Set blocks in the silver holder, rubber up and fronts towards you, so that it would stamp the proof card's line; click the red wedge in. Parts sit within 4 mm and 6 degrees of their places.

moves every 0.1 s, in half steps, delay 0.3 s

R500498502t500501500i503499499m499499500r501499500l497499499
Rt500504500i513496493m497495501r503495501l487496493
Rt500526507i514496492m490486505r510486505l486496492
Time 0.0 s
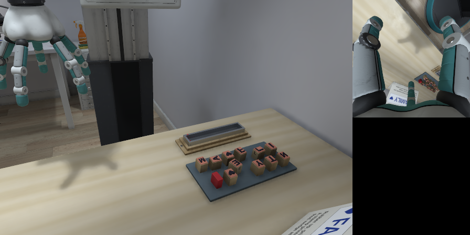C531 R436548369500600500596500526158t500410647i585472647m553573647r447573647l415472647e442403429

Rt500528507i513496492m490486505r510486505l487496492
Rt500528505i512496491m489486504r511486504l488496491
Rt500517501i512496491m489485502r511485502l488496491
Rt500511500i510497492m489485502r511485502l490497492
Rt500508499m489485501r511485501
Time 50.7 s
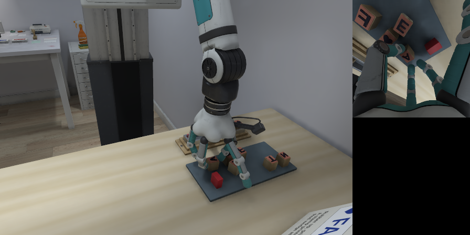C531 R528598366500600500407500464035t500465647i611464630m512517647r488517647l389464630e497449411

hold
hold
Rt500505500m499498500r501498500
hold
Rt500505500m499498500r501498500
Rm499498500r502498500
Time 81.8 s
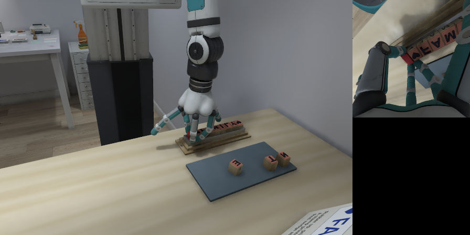C531 R520597391497600497545499411021t500470646i611464630m506511647r492511647l389464630e500438418

Rt500497500r498502500
Rt500498501m501502500
Rt500499501r499502500
Rm501502500r499503501
Rm502503501
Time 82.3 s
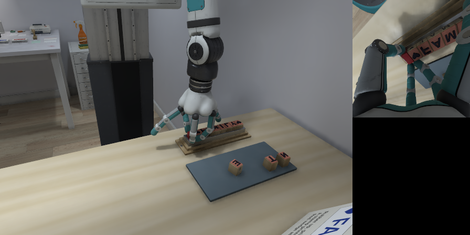C531 R519597390497600497545499411026t500466645i611464630m507511646r490512647l389464630e500438418

Rm502503501r499501500
Rm503504502
Rm503504502
Rm504504502
R498498501502500500500
R496488501503502497500m501501500r500501500
R496476499504504493500m500499499
R499472496503504495500
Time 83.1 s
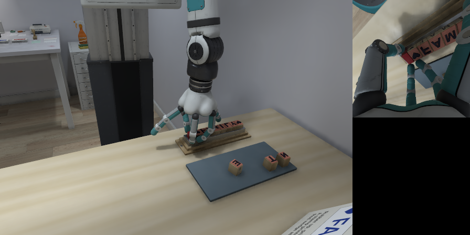C531 R519597391497600497545499411033t500465646i611464630m511516647r488515647l389464630e500438418

R502476492
R508486477
R512496466
R508506475
R502512492
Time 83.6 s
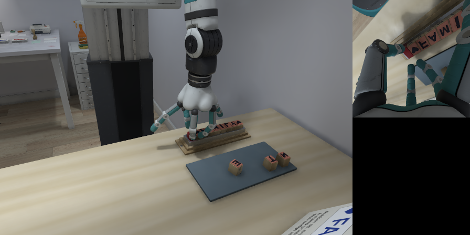C531 R520592389500600500543500410034t500465646i611464630m512516647r488516647l389464630e497434419

R498514501
R498512501
R498514501
R498516501t500499501
R498516501
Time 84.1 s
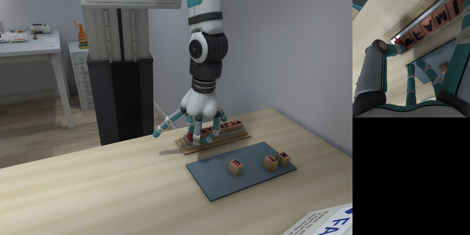C531 R522594384499600500543500410033t500466646i611464630m512516647r488516647l389464630e497437417

R498512500
R498500500
R498486501
R493482511t500499501
R489484520
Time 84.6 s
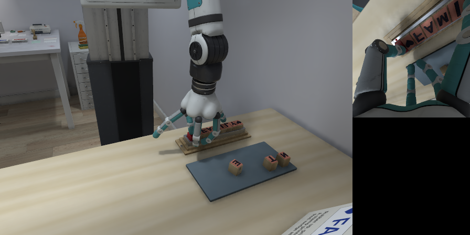C531 R522594385499600502543502410032t500468644i611464630m512516647r488516647l389464630e497439416

R485492527
R485500529
R489510520
R494518507
R498520501
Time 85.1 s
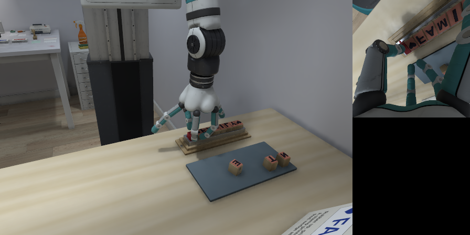C531 R520592388500600500543500410033t500466646i611464630m512516647r488516647l389464630e497434418

R498516501
hold
R498500501
hold
hold
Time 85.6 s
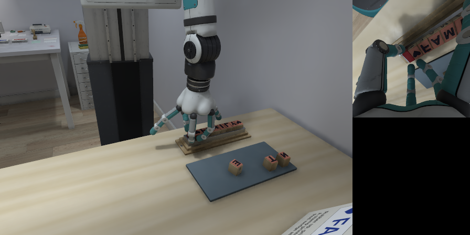C531 R519596390499600500543500410033t500466646i611464630m512516647r488516647l389464630e498437417

Rt500503501m499498500r502498500
hold
Rt500504501m498498500
Rt500504500m498498500r501498500
Rr501498500
Rt500503499m499498500r501498500
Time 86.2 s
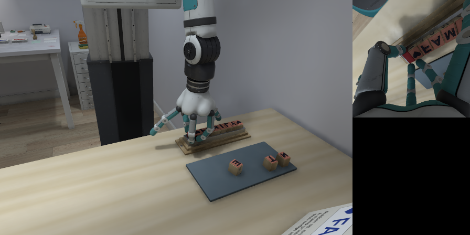C531 R519596390500600500543500410030t500468647i611464630m511515647r489515647l389464630e498437417

Rt500504499m499498500r502498500
Rt500504498m499498500
Rt500504498r502498500
Rm499498500
Rr502497499
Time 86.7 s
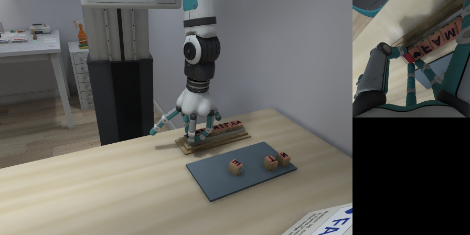C531 R519596391499600500543500410024t500471647i611464630m509513647r491512647l389464630e498437417

Rt500504498r502495498
Rm498497499r502495497
Rt500505498r502495497
R498496501m498496498r502495497
R498494501
R498494501
hold
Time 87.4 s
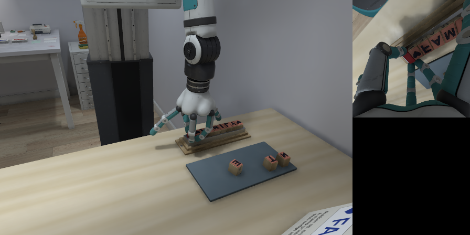C531 R519596390500600500543500410022t500471646i611464630m508512648r492511647l389464630e498437417

R498496501
hold
hold
R498502501
R498506501
hold
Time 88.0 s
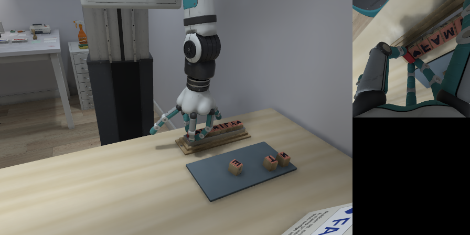C531 R519595390500600500543500410022t500471646i611464630m508512648r492511647l389464630e498437418

hold
hold
Rt500495500m501502500r499502500
Rt500497499
Rt500497499
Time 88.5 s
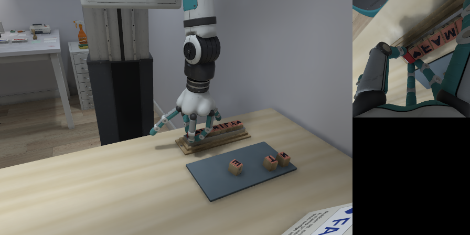C531 R519596390499600500543500410022t500471646i611464630m508511648r492511647l389464630e498437417

Rt500497500m502502500r498502500
Rt500498501
Rm502502500r498502500
Rr499502500
Rm501502500r499502500
Rm501502500r499502500
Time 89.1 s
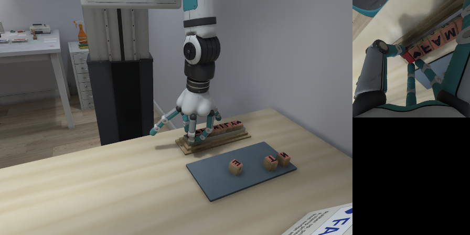C531 R519596390500600500543500410030t500466646i611464630m510514647r490514647l389464630e498438417

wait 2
R498486501
R498476500m500500499
R501476496
R502482490
R508490477
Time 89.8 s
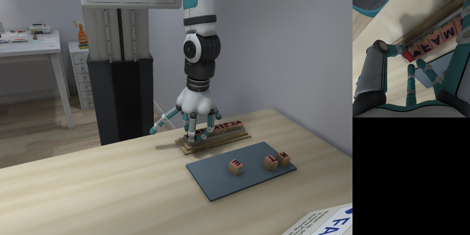C531 R519595390500600500543500410034t500466647i611464630m512517647r488516647l389464630e498437418

R512498468
R509508478
R501512494
R498516501
R498520501t500499501
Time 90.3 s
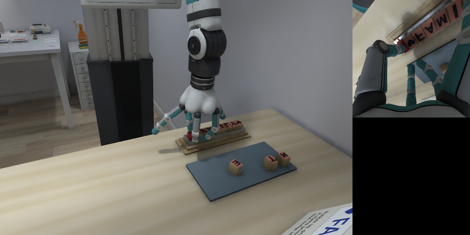C531 R521592385500600500543500410034t500466647i611464630m512516646r488516647l389464630e497435417

R498524501
R500526500t500498502
R500526498t500497502
R500524498
R500506498
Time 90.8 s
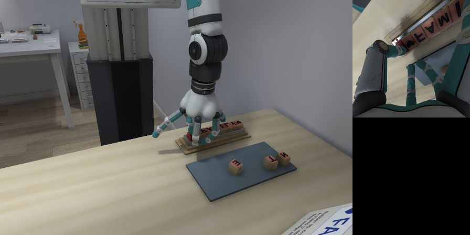C531 R521594385499600502543502410031t500469644i611464630m512516646r488516647l389464630e497438416

R500488500
R496484509t500499501
R489484520
R483490527
R485498529
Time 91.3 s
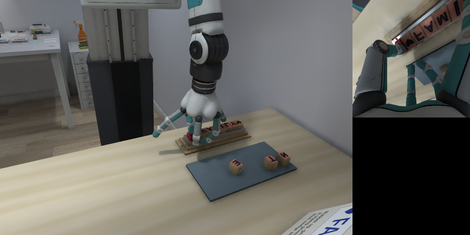C531 R522593385499600501543502410033t500466646i611464630m512516646r488516647l389464630e497438416

R489510520
R494516507
R498518501
R498514500
R498508501
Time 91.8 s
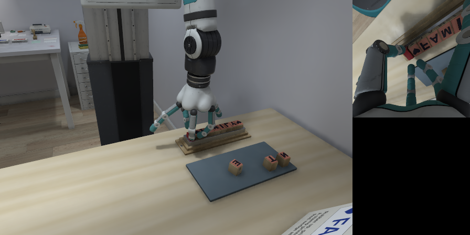C531 R519594391500600500543500410033t500467645i611464630m512516646r488516647l389464630e497435418

hold
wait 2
Rt500502502m499498500r501498500
hold
Rt500503501
Rt500503500m498498500r502498500
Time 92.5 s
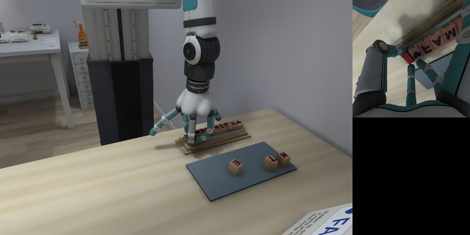C531 R519596390500600500543500410033t500467645i611464630m512516646r488516647l389464630e498438417

Rt500503499
Rt500504499m498498500r502498500
Rt500505498m499498500r501498500
Rt500506498m499498500r501498500
Rt500506498m499498500r501498500
hold
Rm499498500r501498500
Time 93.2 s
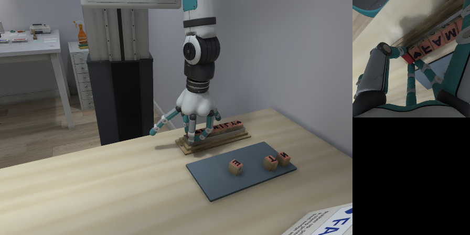C531 R519596391499600500543500410024t500471647i611464630m509513647r491513647l389464630e498438417

Rt500505498r501497500
Rt500504498m499498500r501497499
R500496500m499498500r502496498
Rt500504498m499497500r503495498
R498494500
R498492501
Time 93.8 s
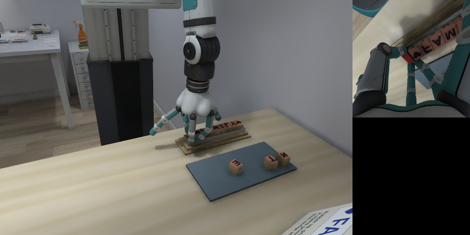C531 R519596390500600500543500410023t500471647i611464630m508511647r491511648l389464630e498437417

hold
hold
R498496501
hold
hold
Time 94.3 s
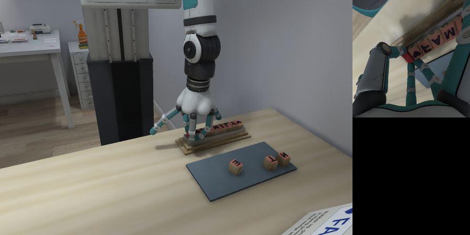C531 R519596390500600500543500410022t500470647i611464630m508510648r492510648l389464630e498437417

R498500501
R498502501
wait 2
Rt500497499m501502500r499502500
hold
Rt500497499m502502500r498502500
